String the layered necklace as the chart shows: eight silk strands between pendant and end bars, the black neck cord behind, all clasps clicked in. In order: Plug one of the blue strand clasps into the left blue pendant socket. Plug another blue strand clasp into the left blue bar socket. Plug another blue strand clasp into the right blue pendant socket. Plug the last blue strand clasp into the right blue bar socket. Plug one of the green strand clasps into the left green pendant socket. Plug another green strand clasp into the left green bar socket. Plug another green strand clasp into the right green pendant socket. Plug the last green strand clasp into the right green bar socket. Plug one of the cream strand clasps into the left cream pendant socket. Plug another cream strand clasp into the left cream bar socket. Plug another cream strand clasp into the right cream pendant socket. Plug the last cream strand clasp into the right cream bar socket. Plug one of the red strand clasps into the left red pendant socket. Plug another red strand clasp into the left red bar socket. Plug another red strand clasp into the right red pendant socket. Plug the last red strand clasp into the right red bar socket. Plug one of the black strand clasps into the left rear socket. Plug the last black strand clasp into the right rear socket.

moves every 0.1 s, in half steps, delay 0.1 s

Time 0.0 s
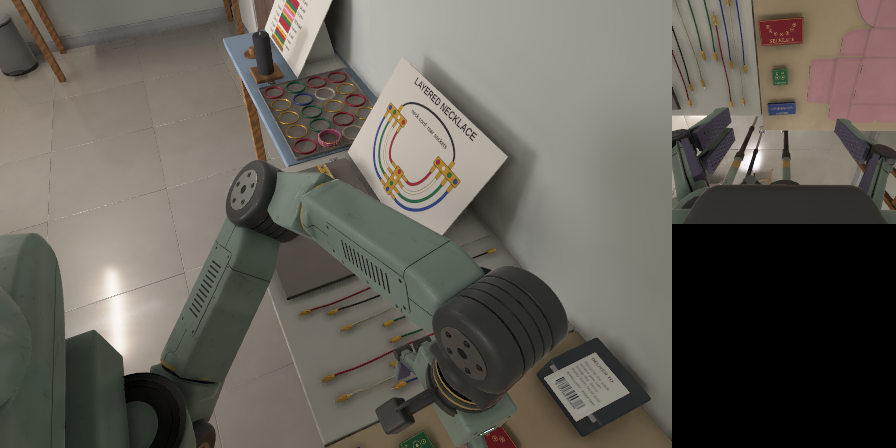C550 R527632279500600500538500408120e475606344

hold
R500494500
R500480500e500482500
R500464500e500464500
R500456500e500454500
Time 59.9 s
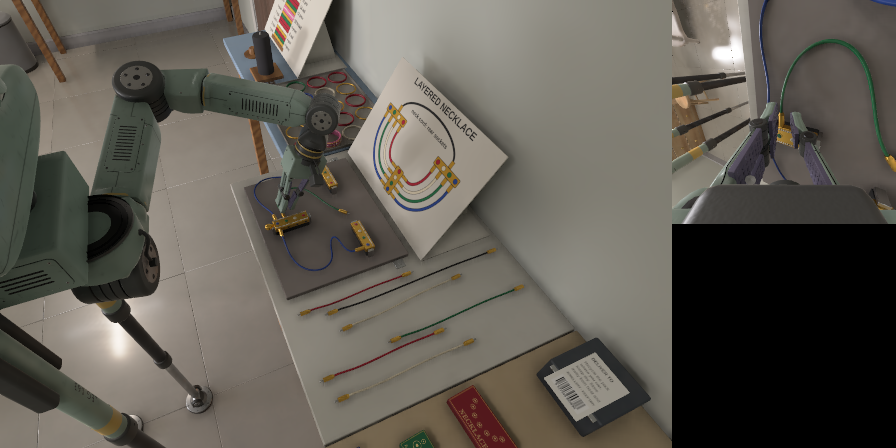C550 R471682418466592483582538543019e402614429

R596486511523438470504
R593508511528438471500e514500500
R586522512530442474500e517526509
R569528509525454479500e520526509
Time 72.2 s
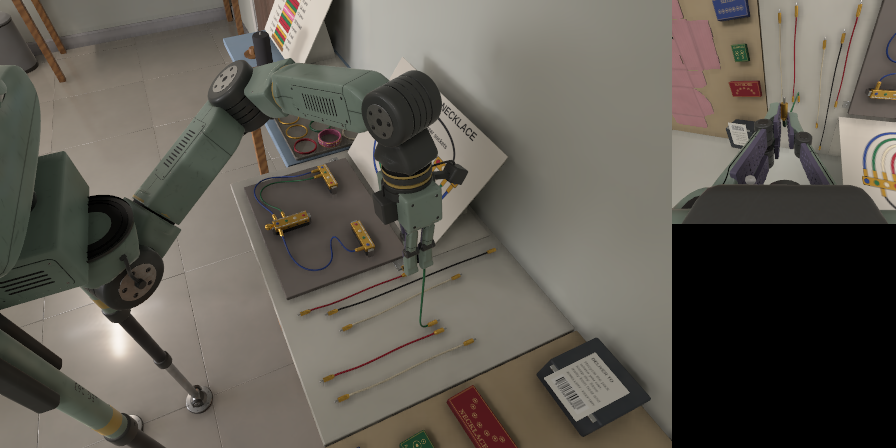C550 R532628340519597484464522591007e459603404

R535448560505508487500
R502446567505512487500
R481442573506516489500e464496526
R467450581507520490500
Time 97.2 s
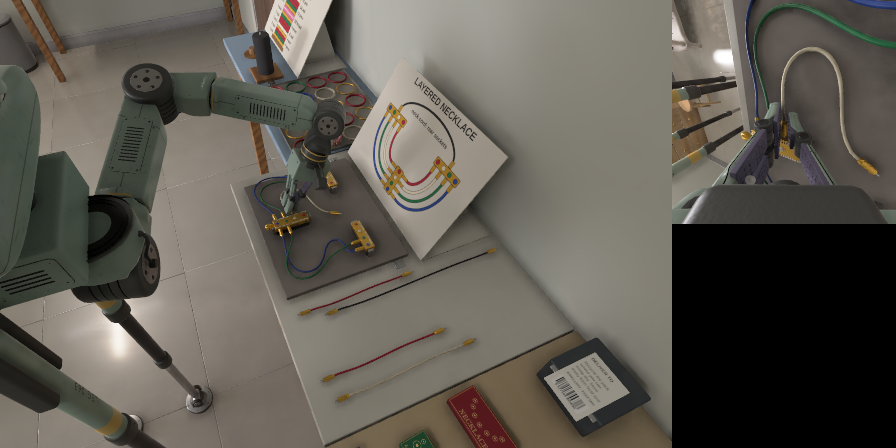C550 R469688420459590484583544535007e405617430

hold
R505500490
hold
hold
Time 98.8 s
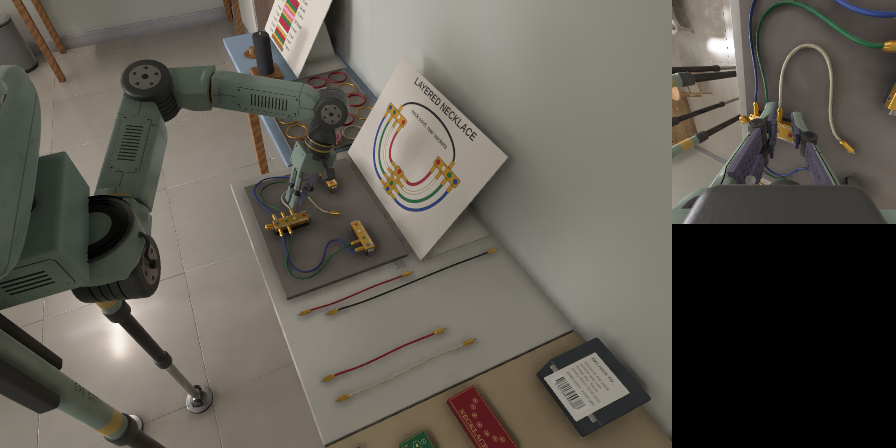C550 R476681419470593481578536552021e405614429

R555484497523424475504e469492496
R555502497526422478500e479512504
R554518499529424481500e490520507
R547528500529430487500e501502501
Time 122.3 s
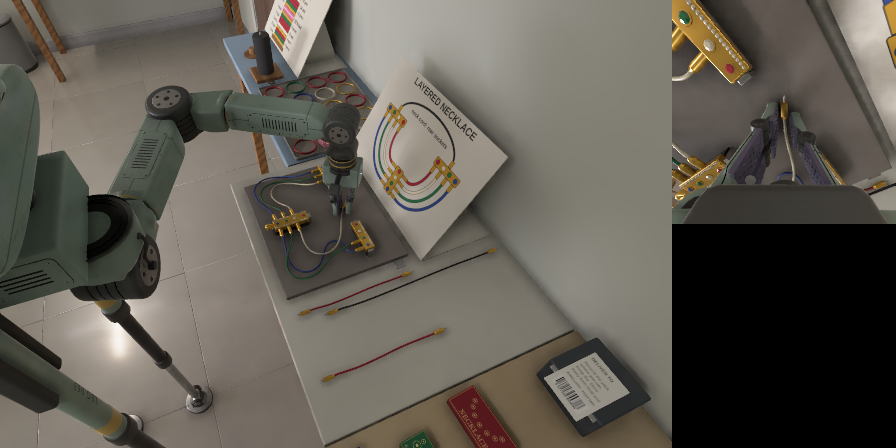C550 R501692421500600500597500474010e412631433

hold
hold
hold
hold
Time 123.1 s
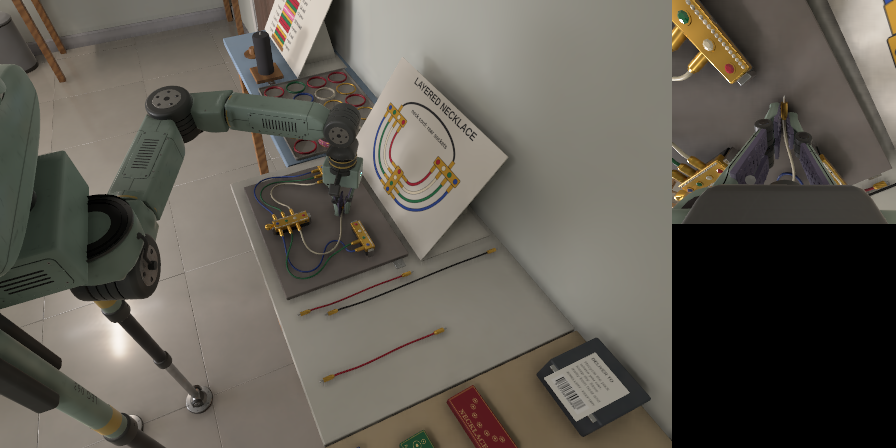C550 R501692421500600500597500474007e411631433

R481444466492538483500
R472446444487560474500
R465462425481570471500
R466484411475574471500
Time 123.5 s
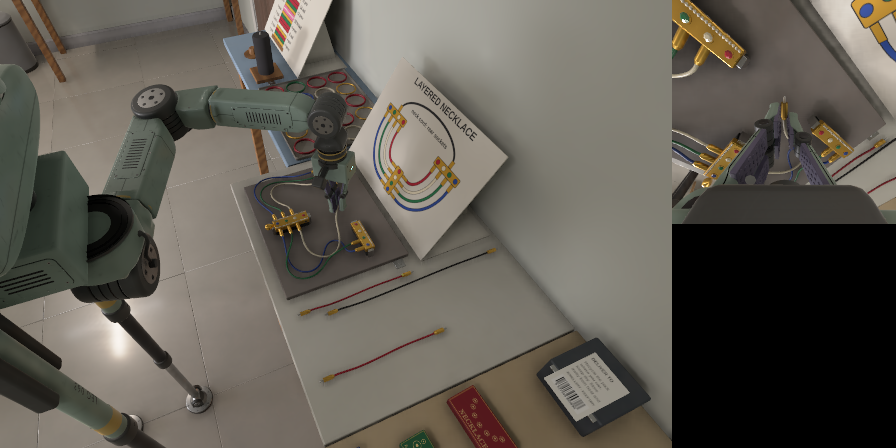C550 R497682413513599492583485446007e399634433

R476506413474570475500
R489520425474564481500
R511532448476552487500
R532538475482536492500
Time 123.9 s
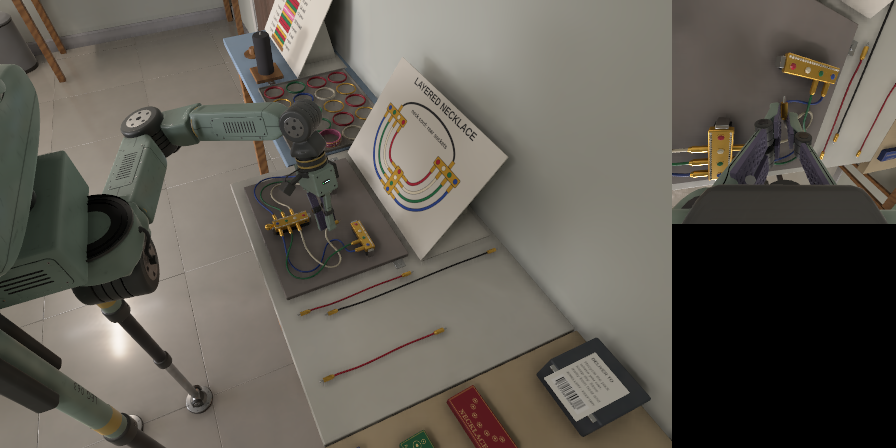C550 R493683396519593467546462420007e396649433

R538532494490520495500
R532518505
R518506508
hold
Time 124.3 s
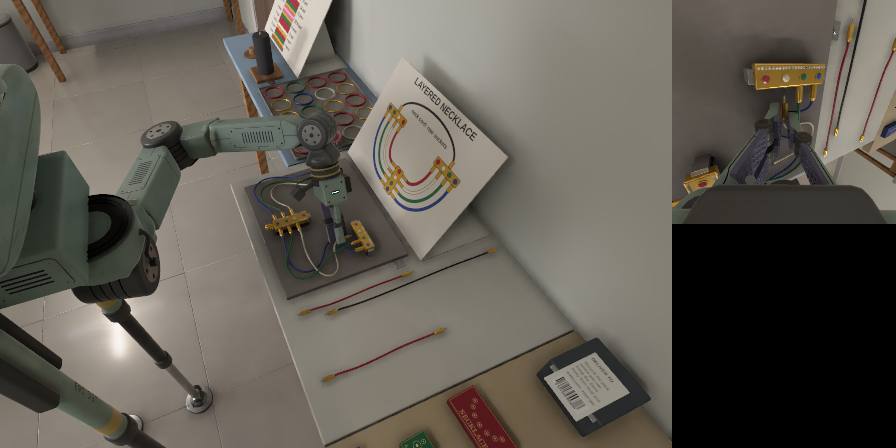C550 R499688395516590459535456417007e402653433

hold
hold
R501500501499502501500
R504500502
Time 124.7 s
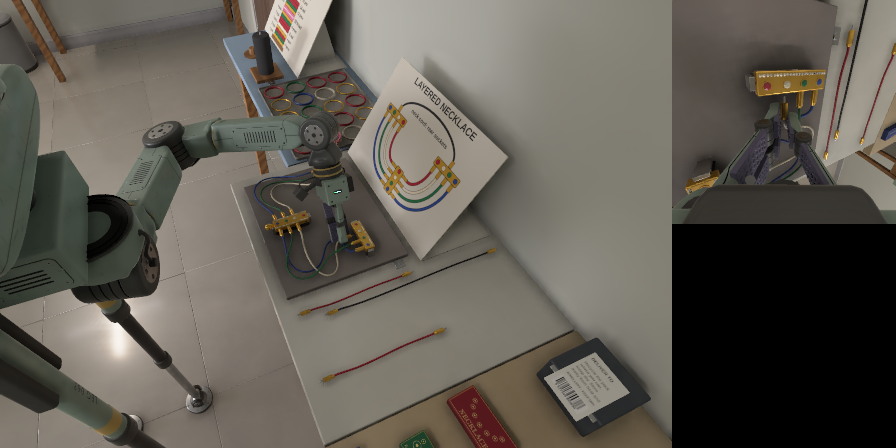C550 R500688396516590459534456417007e402653433

R507500502498502504500
R508498503
R510498505
R513500505
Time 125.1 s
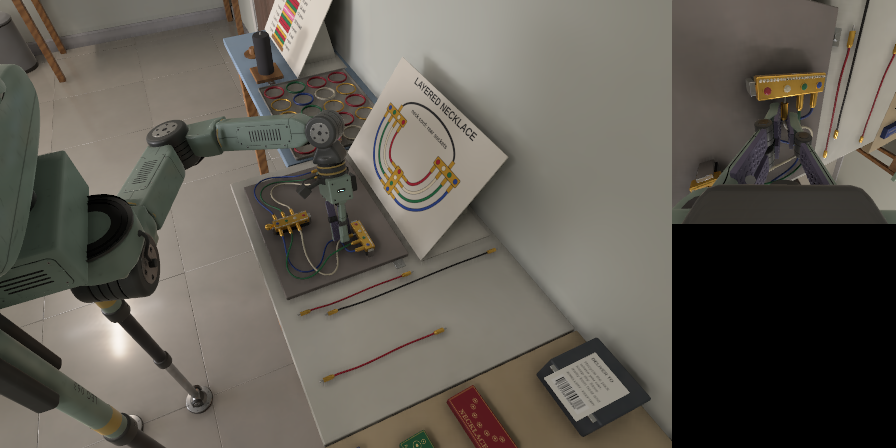C550 R501688396514590458535456417007e405652433

R513500505
R514500506
R514500506
hold
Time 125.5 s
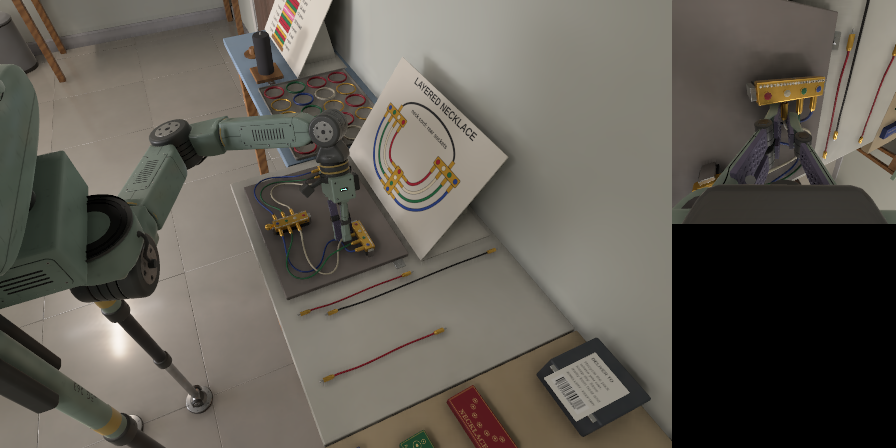C550 R503688397513590458535456417007e407652433

R507500502
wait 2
R503500500
R500500500500500497510
R500500500500500497506
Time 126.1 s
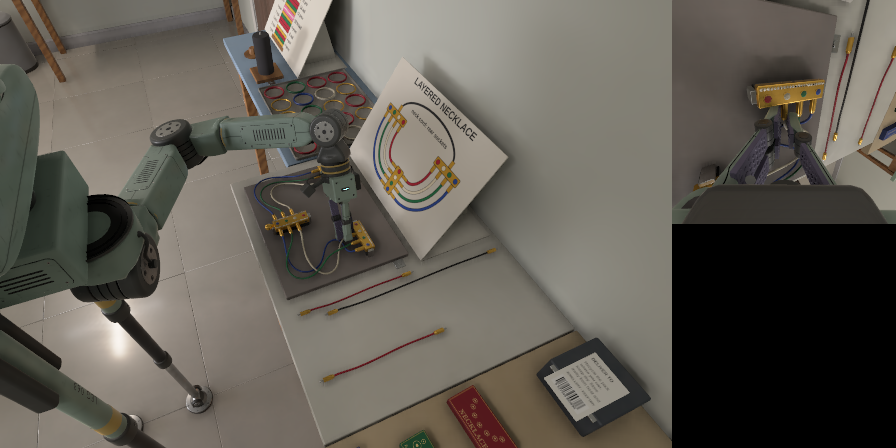C550 R503688397514590458534456417008e406652433

hold
hold
R500498500
R497484506
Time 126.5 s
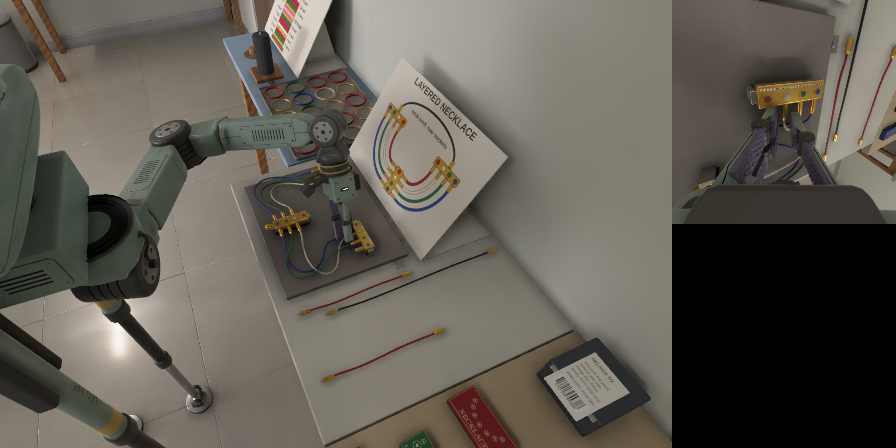C550 R503688397515590458534456417013e406653433

R496470507
R495464489504500502500
R494466462508500503500
R495470428513500505500
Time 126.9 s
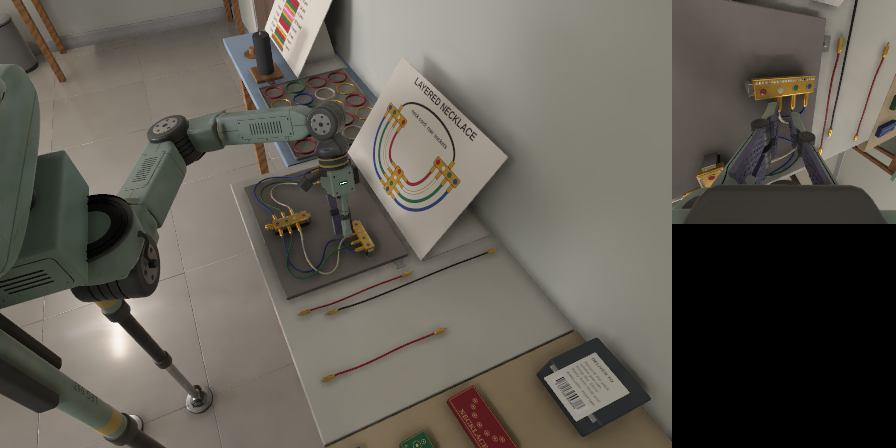C550 R502682394514591461535459416013e407648434

R494474401514500506500
R493484382517500506500
R493494380517500506500
R494500377517500506500e580442485
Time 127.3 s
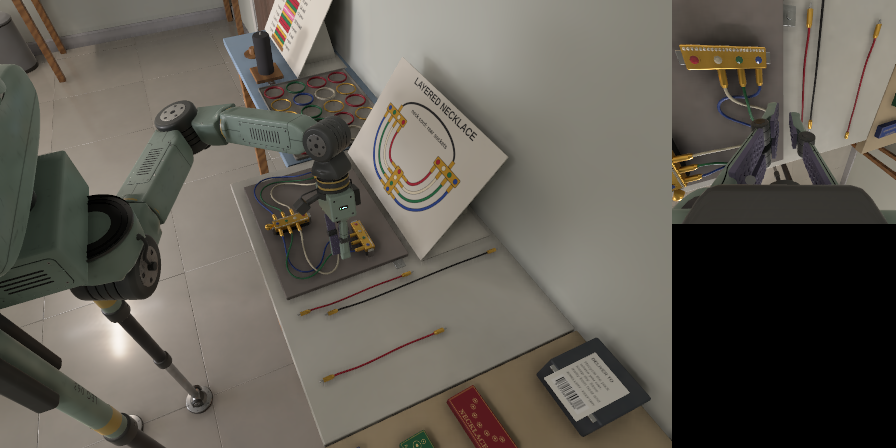C550 R500678372510596472536471412013e417638433

R492500375517500506500
R491500371518502508500
R492502372517502506500
R494506377517500506500
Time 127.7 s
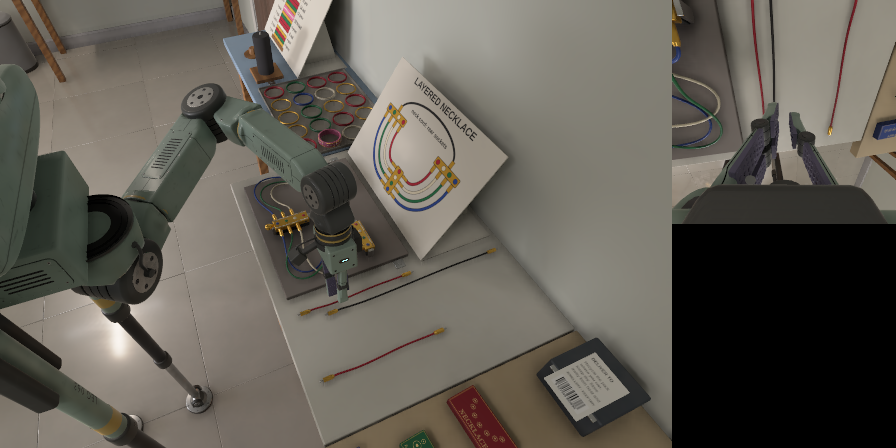C550 R498678345505599485537485408013e440625425

R492514381517500506500
R493526391514500506500
R495536411513500505500
R498534436510500505500
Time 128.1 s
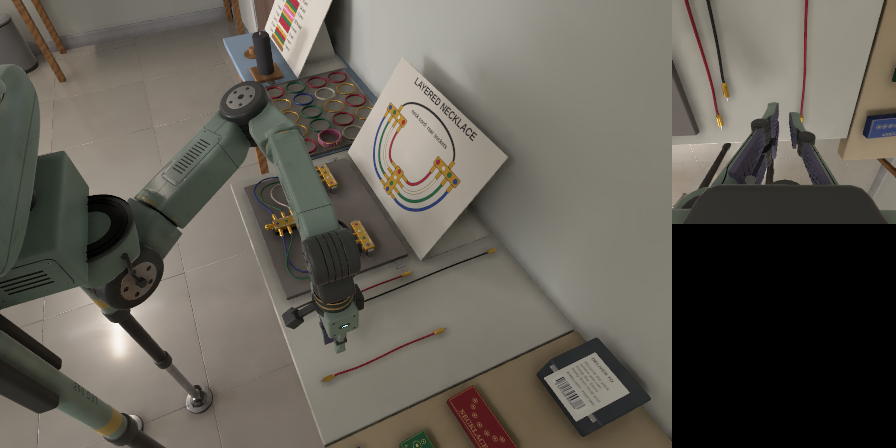C550 R497683323501600497537497407013e462617409

R498526458506500503500
R501514480503500500500
hold
hold
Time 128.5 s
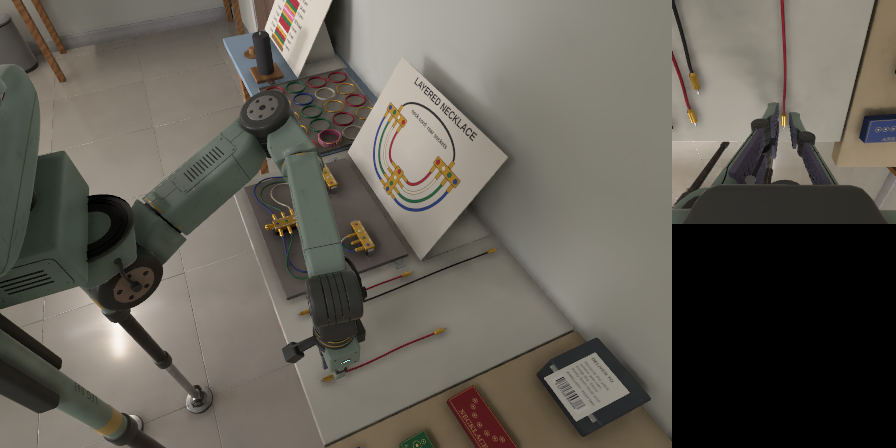C550 R497687317500600501537501407013e469617403

hold
R496514498
R493528498499498501500
R493534498
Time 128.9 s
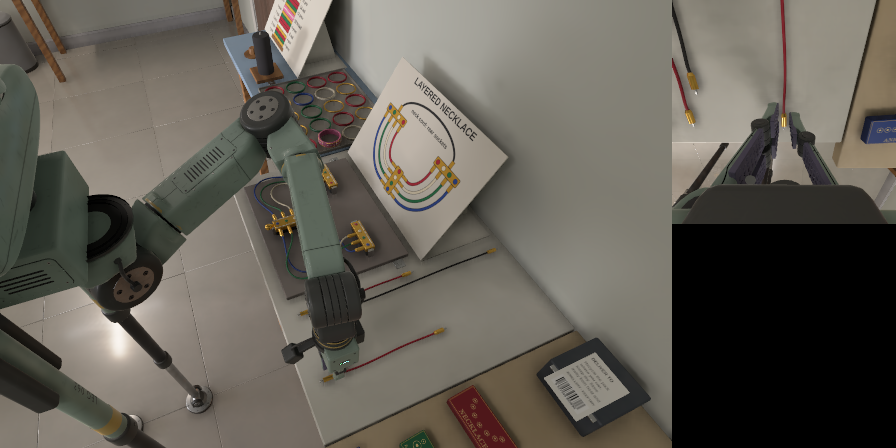C550 R496690317500600500538500407013e469618403

R497532500
R499526499
R500518500
hold
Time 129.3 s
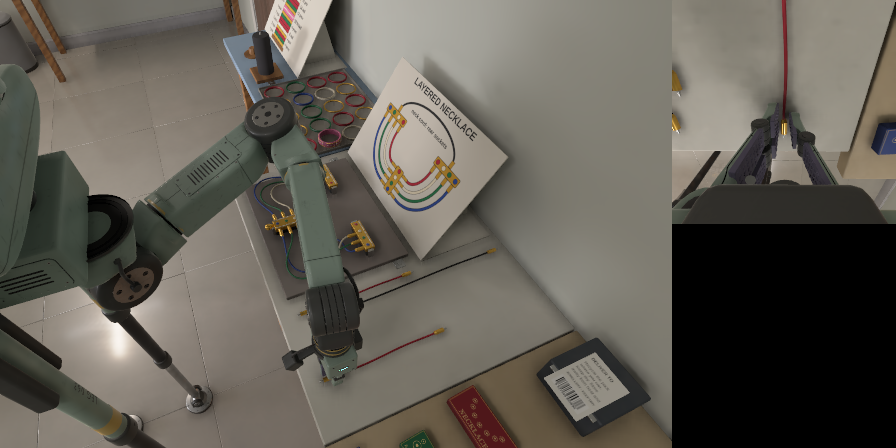C550 R496695317499600500538500408013e470620403

hold
R500500500500500500493
R500500500500500500487
hold
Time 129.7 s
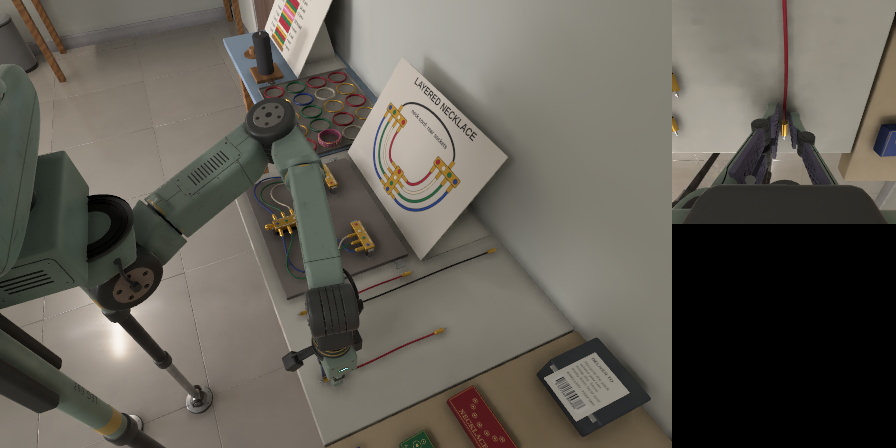C550 R495695317499600500538500408008e470621403

hold
hold
hold
hold
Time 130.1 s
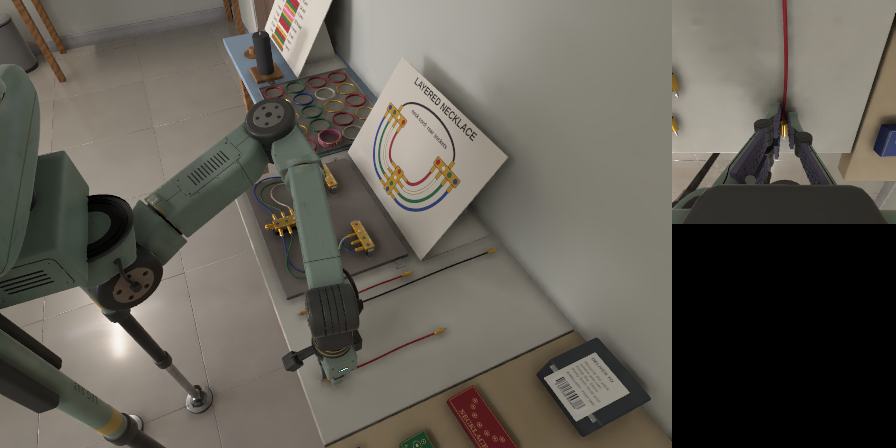C550 R495695317499600500538500408008e470621403

hold
hold
hold
R503480500
R508456503
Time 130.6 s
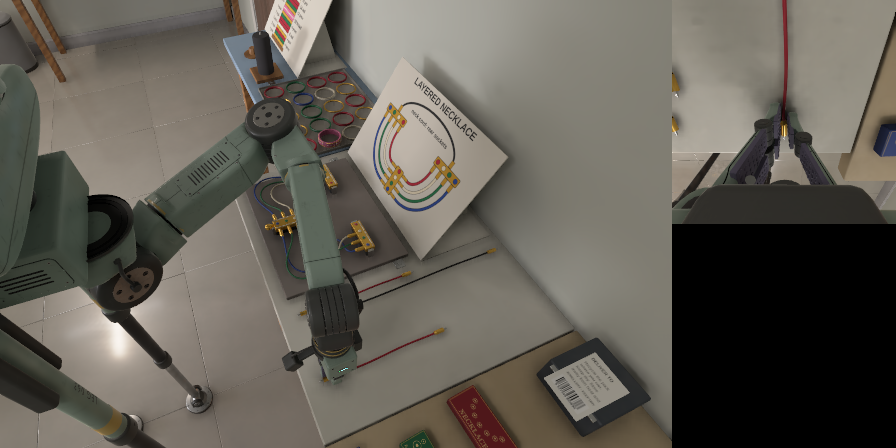C550 R495695317499600500538500408007e470620403

R525428512499500499500
R546408520494500497500
R561392527494500497500
R567386530494500497500
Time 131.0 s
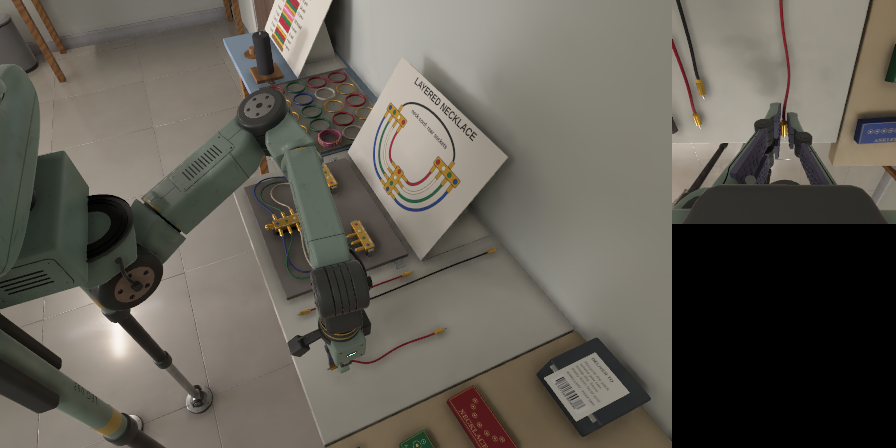C550 R502679320501600497538497408007e465614405

R569384529496500496500
R573386530497500494500
R585398535497500494500
R598414542497500494500
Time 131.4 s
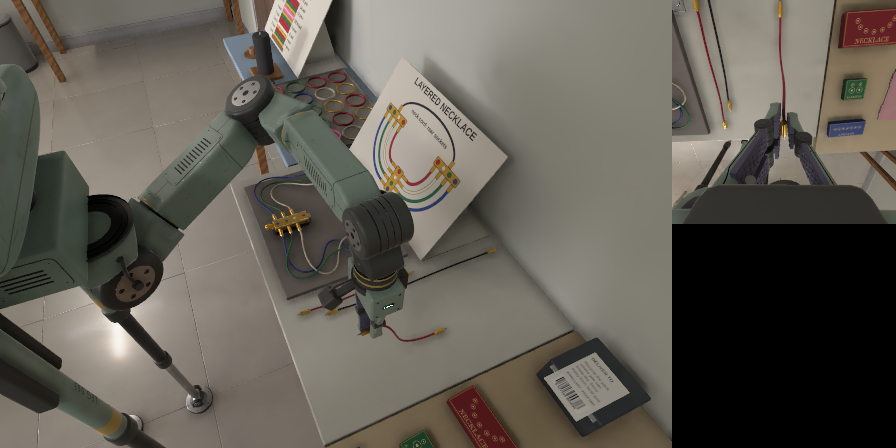C550 R517655326504600494538493408007e464608403

R606428551500498494500
R603438557502494493500
R578446562502492493500
R549450566502488493500
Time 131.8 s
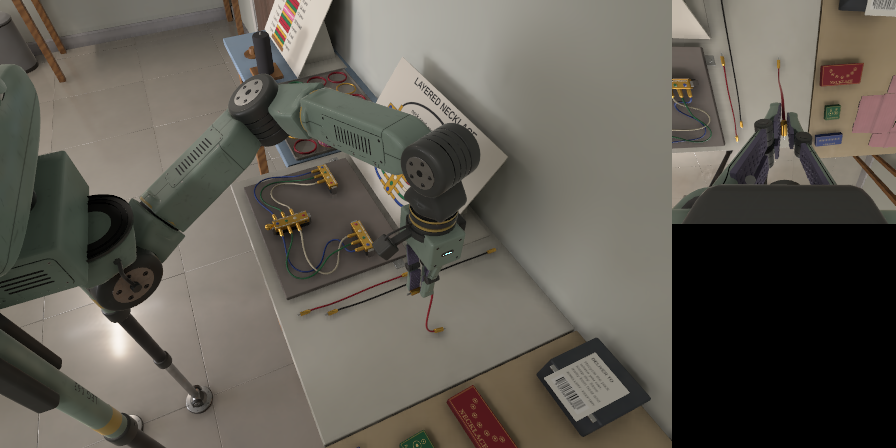C550 R537641337507600493540491409007e468606398

R514446573500482494500e469474513
R485444577499478496500e453470526
R466442590497474497500
R458448601497470500500
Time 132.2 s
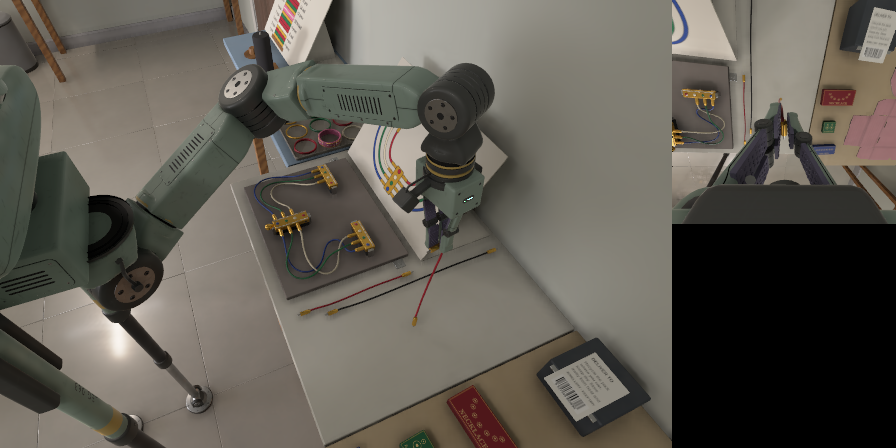C550 R539629352512599494551489415007e459601403

R450468616497466500500
R445486629499462501500
R442498637499460501500
R441500638497460503500
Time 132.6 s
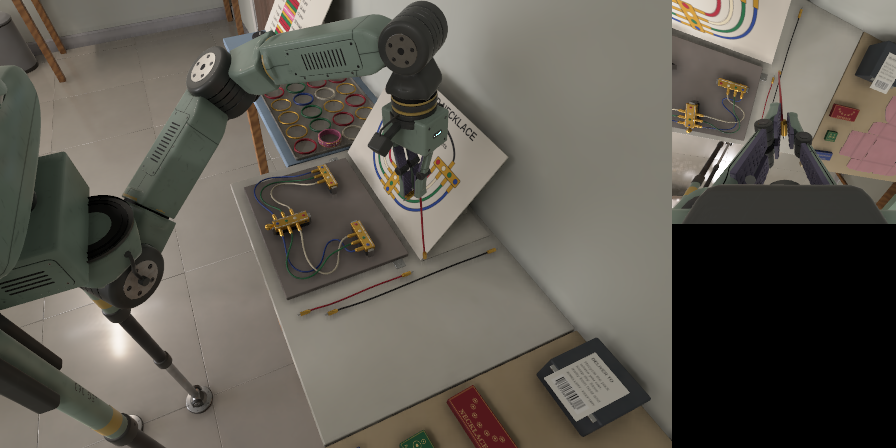C550 R528623377514599495571487430007e442600414

R445500629499462501500
R450502622500462503500
R450510608501464501500
R452524592501466501500e436504519
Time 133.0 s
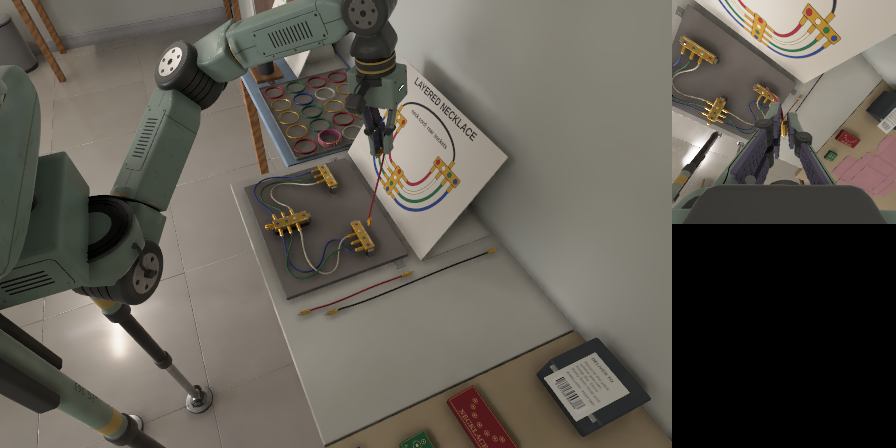C550 R517624403514599497587486452007e427602421

R450548572500464503500
R443568554498460504500
R430568531498460504500
R411558513498462504500
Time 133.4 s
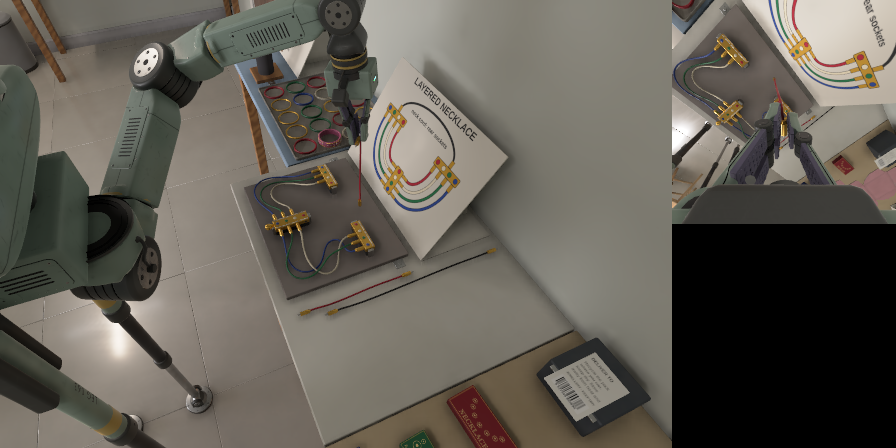C550 R506634417513599500597488477007e412606425

R397540496498464504500
R392528484497466506500
R396522483496470507500
R403522493494472505500
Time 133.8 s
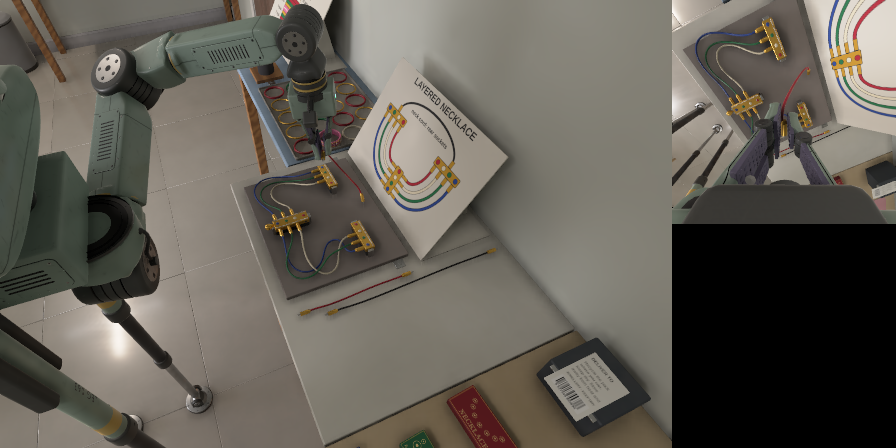C550 R485643416510599502599490503007e391608425

R423522523496474504500
R448522555496474504500
R469526581496474504500
R480536593497474506500e487512501
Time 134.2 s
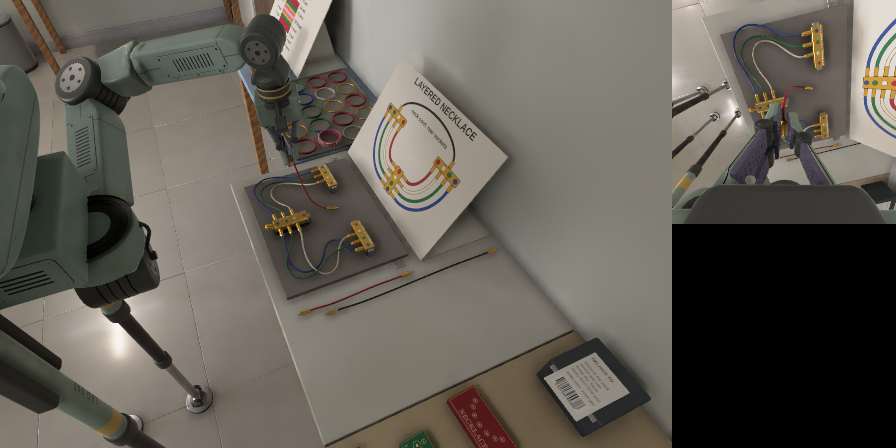C550 R471647423507600501597493522007e379612424

R485554594498480507500
R485574592500484508500
R485584577500490508500
R486582558500492511500
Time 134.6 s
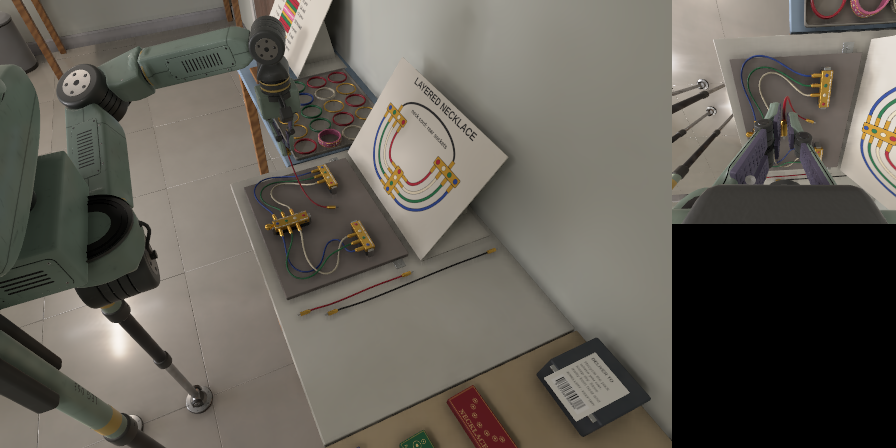C550 R467660442502600499593499536007e379617426

R491568520495496518500
R496556484491498525500
R508554454486500535500
R517556437483502541500e592480512
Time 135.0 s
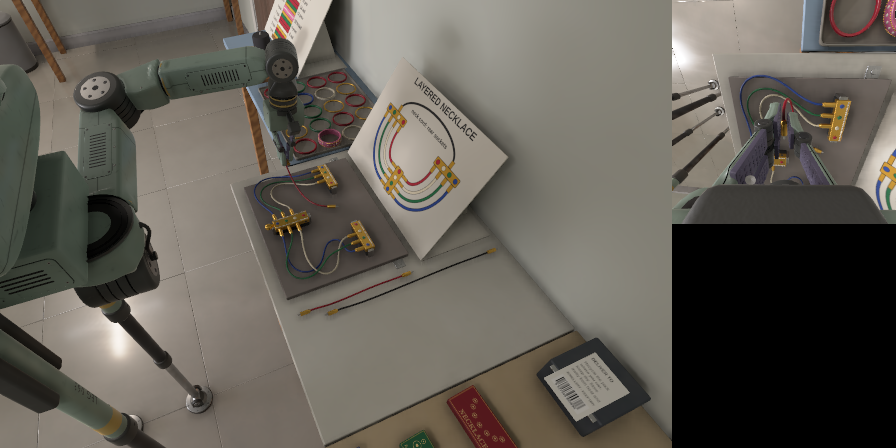C550 R466674444487599494591514538007e388621429

R524554436483502541500e602480508
R524548441486500535500
R524540447491500522500
R521528452
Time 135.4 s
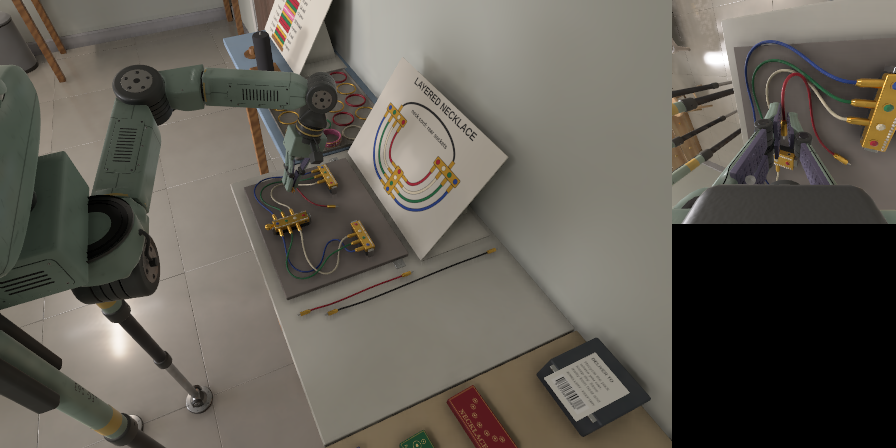C550 R470685431461591484584542534007e406620431

R517516462
R514510471
R509506483
hold
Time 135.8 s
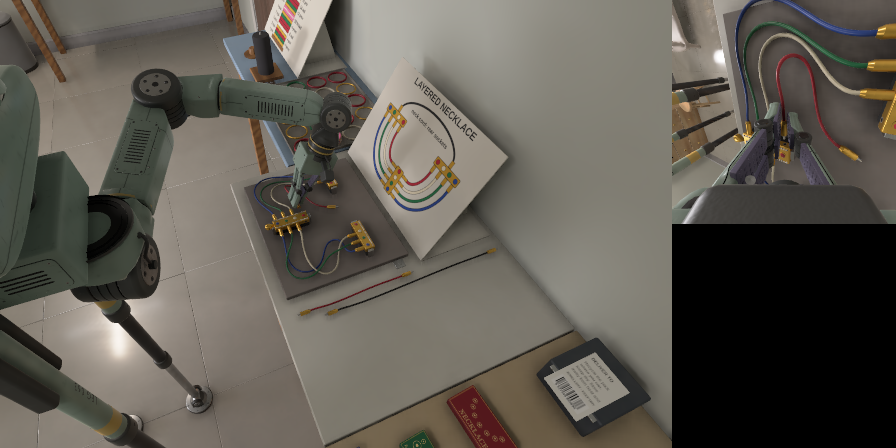C550 R474688424460590483583544534007e409621431

hold
hold
hold
hold
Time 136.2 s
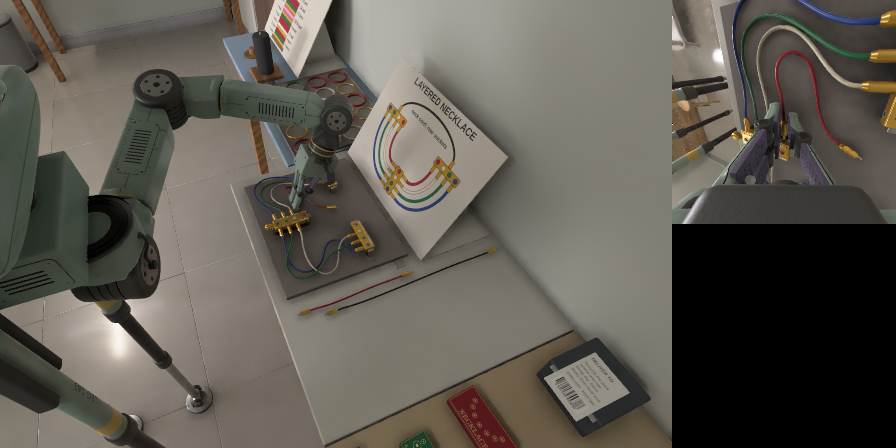C550 R474688424460590483583544534007e409621431

hold
hold
hold
hold
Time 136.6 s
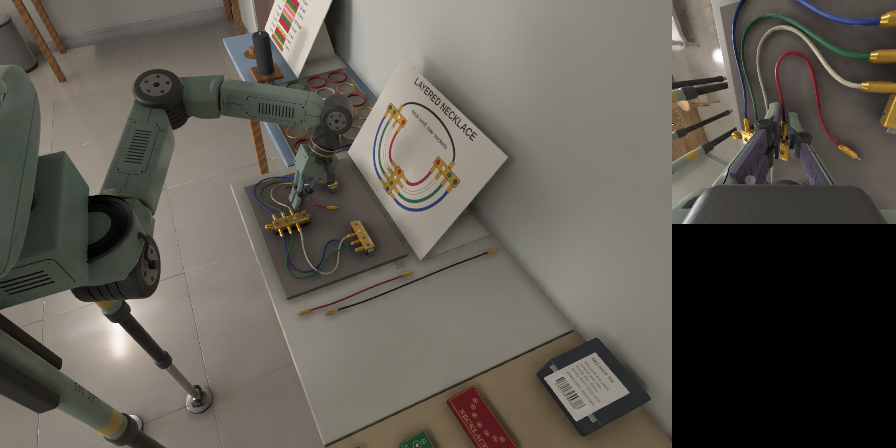C550 R474688424460590483583544534007e409621431

hold
hold
hold
hold
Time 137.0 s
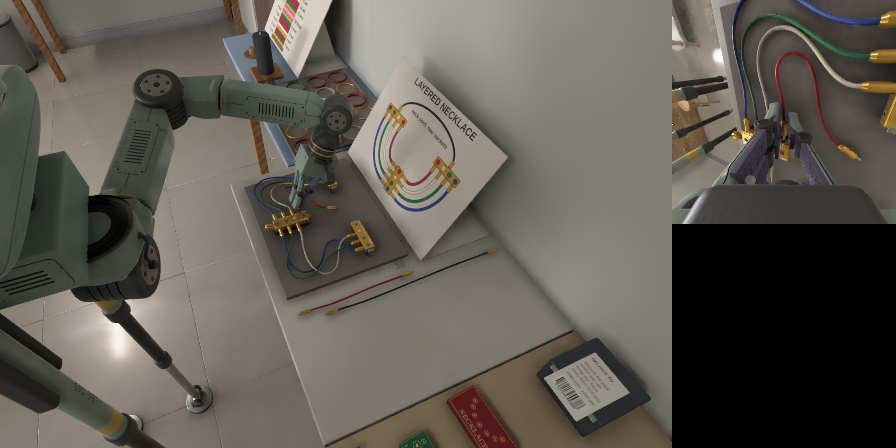C550 R474688424460590483583544534007e409621431

hold
hold
R502500496
R502500493
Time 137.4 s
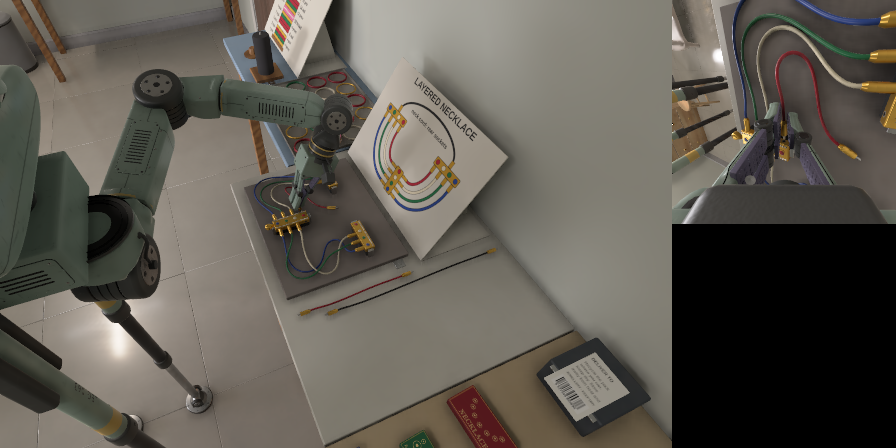C550 R474688424460590483583544534007e409621431

R503500492
R505498490
R506500489
R505500487
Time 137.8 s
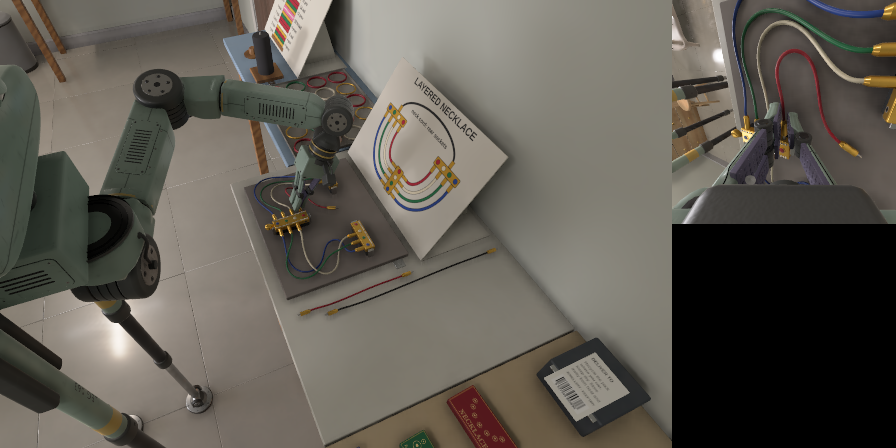C550 R474688422460590484583544535007e409621431

R508500485
R506500486
hold
R504500493497498500500
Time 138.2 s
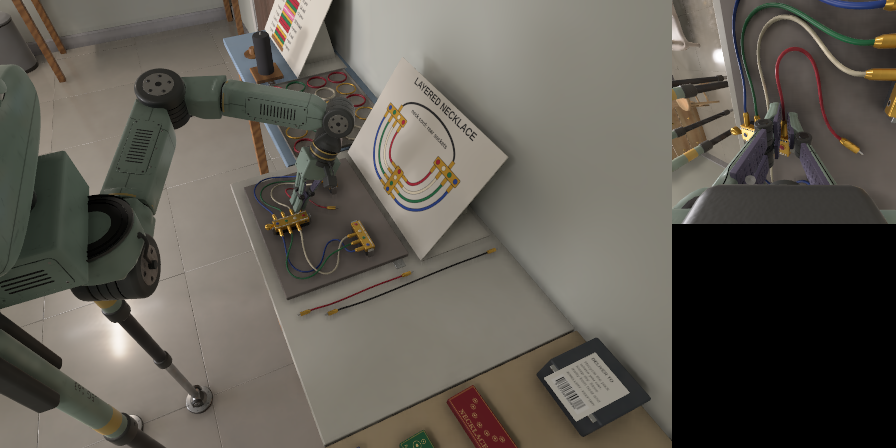C550 R475688421459590484583544534007e410621431

R503500494
hold
hold
hold
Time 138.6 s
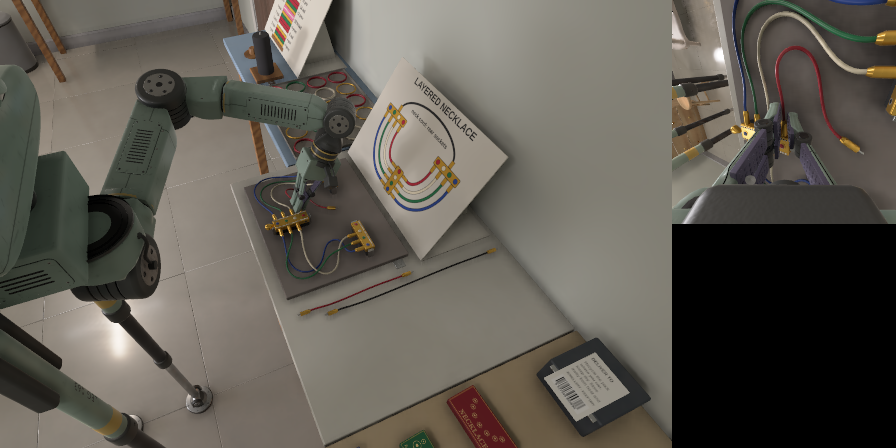C550 R475688421459590483583544535007e410621431

hold
hold
hold
hold
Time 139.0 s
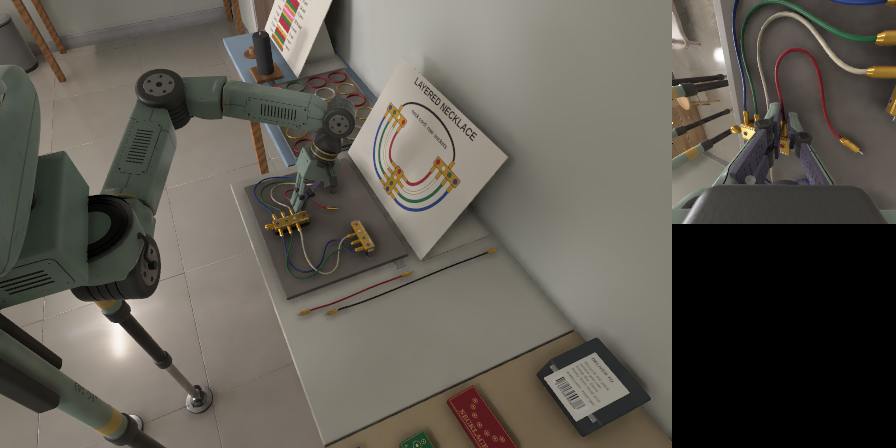C550 R475688421459590483583544535007e410621431

hold
hold
hold
R502500496
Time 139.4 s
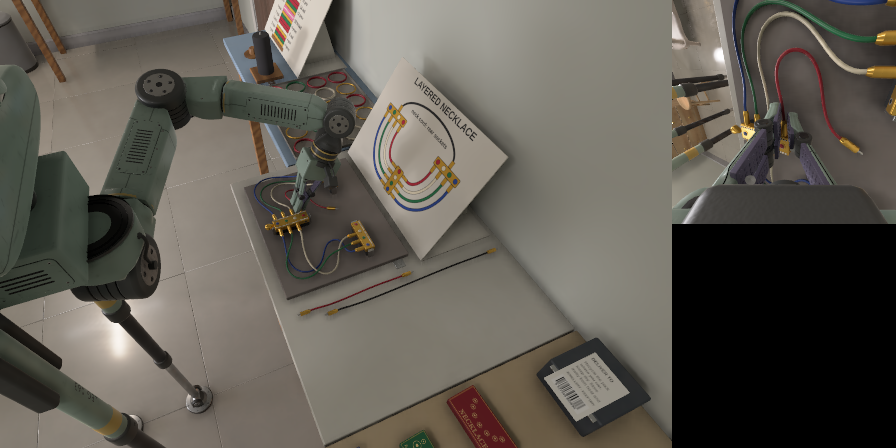C550 R475688421459590483583544535007e410621431

R501500499499500499510
R500500500499500499506
hold
hold
